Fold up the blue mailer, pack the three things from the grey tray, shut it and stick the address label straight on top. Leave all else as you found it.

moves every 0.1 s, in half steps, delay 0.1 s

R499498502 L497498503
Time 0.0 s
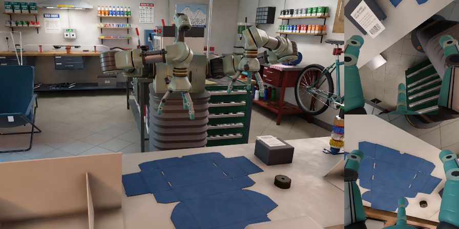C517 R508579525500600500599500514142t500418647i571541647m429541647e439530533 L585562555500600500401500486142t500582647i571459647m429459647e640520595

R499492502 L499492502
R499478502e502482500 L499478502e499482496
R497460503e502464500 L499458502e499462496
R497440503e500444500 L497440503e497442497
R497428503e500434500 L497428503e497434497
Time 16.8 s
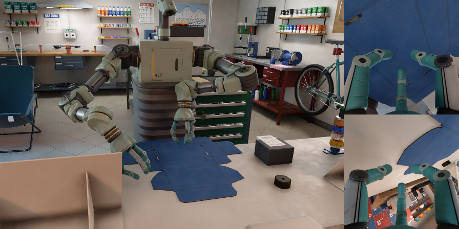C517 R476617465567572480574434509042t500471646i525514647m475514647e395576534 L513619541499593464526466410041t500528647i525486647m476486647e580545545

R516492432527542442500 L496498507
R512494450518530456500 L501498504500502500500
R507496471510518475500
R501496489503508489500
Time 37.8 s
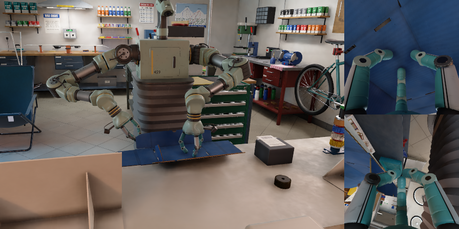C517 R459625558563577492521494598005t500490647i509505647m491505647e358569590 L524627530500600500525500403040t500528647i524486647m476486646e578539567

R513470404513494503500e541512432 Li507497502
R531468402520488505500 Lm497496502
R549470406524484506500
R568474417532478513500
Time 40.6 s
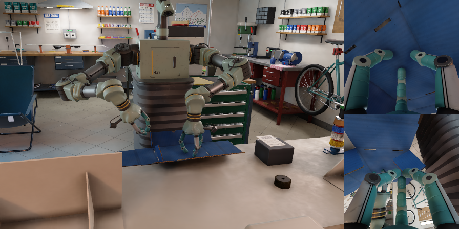C517 R471604532548582531503463593006t500489647i509505646m490506647e384563554 L524627530500600500525500403039t500528647i524486647m476486647e578539567

R450480512536572504500
R448480513538574503500
R448478513538576503500 Lt500501500i508496503
R448478513538576503500 Lm494497502
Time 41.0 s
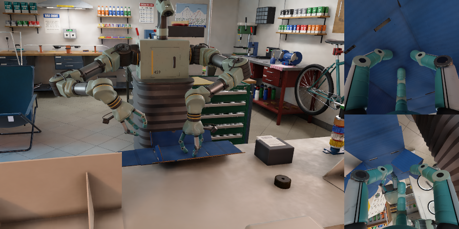C517 R463602534557578526535449578040t500472647i524514646m476514647e374559561 L524627530499600500525500403040t500528647i524486646m476486646e578539567

R446484513538576503500m499500500
R436512508536570504500
R424550502532562503500
R418592493523544501500
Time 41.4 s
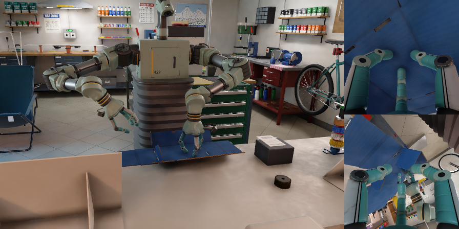C517 R455600535564575517562437547042t500471647i525514646m475514647e363554570 L524627530499600500525500403040t500528646i524486646m476486646e578539567

R419624487513526501500 Li508495503
R435638487
R457634492 Lt500500501
R501592504
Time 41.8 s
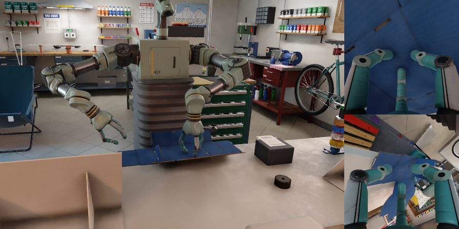C517 R443615533567574512569433528042t500471647i525514646m475514647e359555578 L524627530500600500525500403040t500528646i524486646m476486646e578539567

R536538514
R553468516497500505500
R550412512498502509500
R550380510497502511500 Lt500501500m494497502
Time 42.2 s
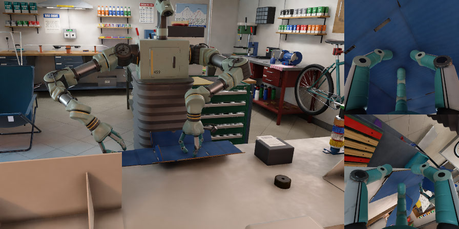C517 R445626534566574512569433528042t500471647i525514646m475514647e361561578 L524627530500600500525500403040t500527647i524486647m476485646e578539567

R556368511497502511500
R572374517497502513500 Lm493498502
R589384519495502514500 Lt500501500i509496503
R607400523496502516500t500502499
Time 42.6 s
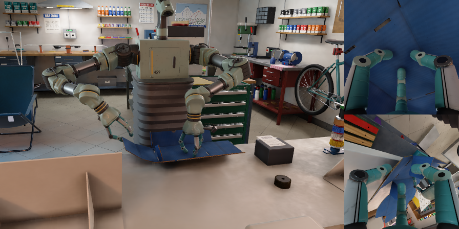C517 R453608535562578510573438528043t500470647i525514646m475514647e362555573 L524627530500600500525500403040t500528647i524486646m476486646e578539567

R617414525494502518500 Lt500501500
R628432526494502518500 Lm493497503
R635450529495502520500 Li509495503
R639476530495502520500
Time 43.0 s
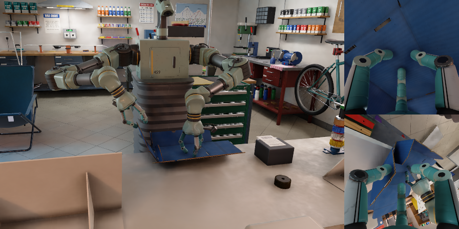C517 R469594539555583507579446529042t500471646i525514646m475514647e372553560 L524627530500600500525500403040t500528646i524486646m476486646e578539567

R639502530495502522500
R628532526495502520500
R606548521496502516500t500501500
R547520507496502509500
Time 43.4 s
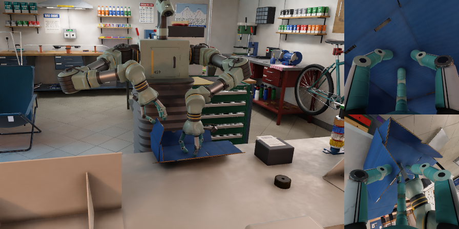C517 R489593543545589504584455530042t500471646i525514646m475514647e394553544 L524627530499600500525500403040t500528646i524486646m476486647e578539567

R485478491497500505500
R439442472493490506500t500500501
R422428458488480509500
R421430445481466515500
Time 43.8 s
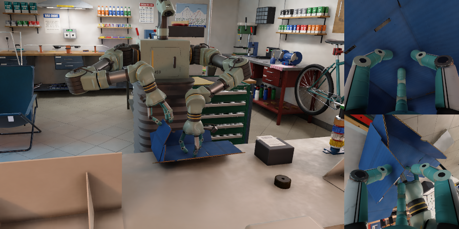C517 R492593542541591502586460531042t500471646i525514646m475514647e399551541 L524627530499600500525500403040t500528647i524486646m476486647e578539567

R428438444478460518500
R450456455483466514500 Lt500499500
R473474474490478509500t500499500
hold
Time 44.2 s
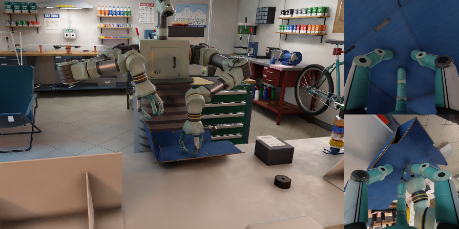C517 R480584534534594500582471549042t500472647i525514646m475514647e392541543 L524627530499600500525500403040t500528647i524486647m476486647e578539567

hold
Lm492497502
Li510494503
R507498502499496502500t500502499m501499499 L504506509t500496500i501499502m500501501
R529500501494480510500t500501500i499500500m501500500 L504462507500498498500t500488500i491505501m509506501
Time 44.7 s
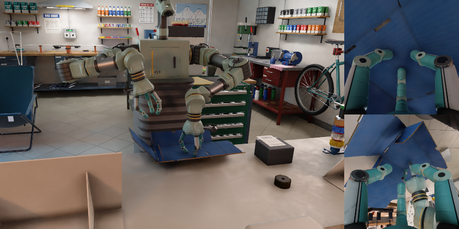C517 R479583532533595500580473553042t500471647i525514646m475514647e392540543 L524627530499600500525500403039t500528646i524486647m476486647e578539567

R556504501488460519500t500501500 L509410510498494500500t500488500i490506500m510506500
R580508499486444526500 L524368521497486505500t500488500i487507499m512506499
R589514501485434531500 L543354541495476512500t500496498i492504496m508504496
R586536497485432531500 L574386576495464522500t500487494i482510490m518510490
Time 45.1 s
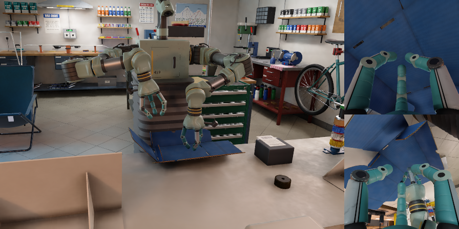C517 R484584532526597500572481566041t500472647i525514646m476514647e401539538 L525618531499600500527500404017t500515647i515492647m485492647e580532568

R579564495487430530500 L598426606493454531500t500499500i498501500m503501500
R568596491491432529500e622566486 L617458624493446537500t500493498i493504497m507504497
R559622490495436528500 L621474633491444539500t500487493i485509490m515508490
R543642491497450521500 L621484639491442539500t500501501i501499501m499499501
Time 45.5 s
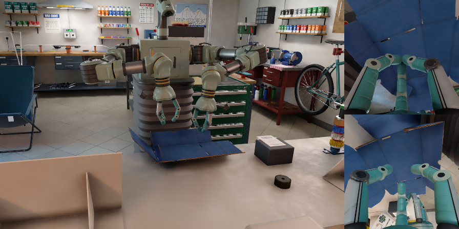C517 R496592530510600500546495589040t500472647i525514646m476514647e421541533 L537603544487599494547501412001t500509645i507496644m493496644e602524583

R526652496498466515500 L611496642490446542500t500502501i501499501m499499501
R510648500 L574530640481458542500t500503502i503498503m497498503
R500634502 L532566636473472542500t500498499i498501499m502501499
R497606503 L486600627467488541500t500491495i489506493m511506493
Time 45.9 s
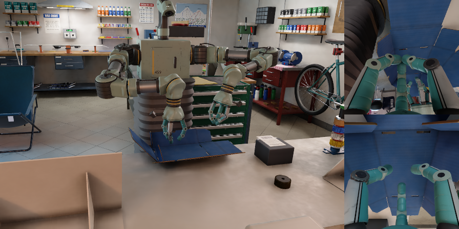C517 R502614529499600500525500597040t500472647i524514646m476514647e432557535 L555603564469593482569509428002t500510645i508496645m492496645e626530618

R494576501e502566526 L458618613464500540500t500499499i498501499m502501499
R496542499 L437616586468504529500i499501500
L421610557473504517500
R496516501 L435576520481500507500t500499500i499501500
